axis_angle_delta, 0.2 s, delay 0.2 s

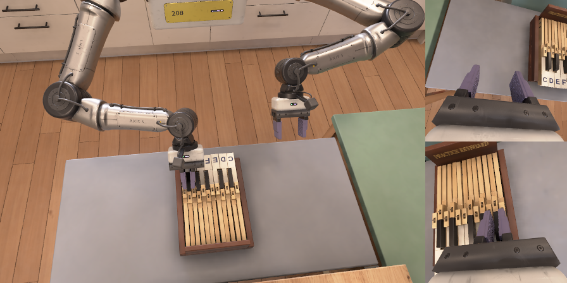R 576 -81 74, 73 -1 -68, -1 -100 0, 12. L 481 222 135, 74 -2 -67, -2 -100 1, 60. Camera 867 -72 871, -46 8 -88, 12 99 3

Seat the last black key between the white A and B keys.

right position: -0.2 -0.1 0.8; rotation: 0.25 0.42 0.87 0.1; gripper: 5.5
left position: 0.0 0.0 0.0; rotation: 0.85 0.49 0.17 0.1
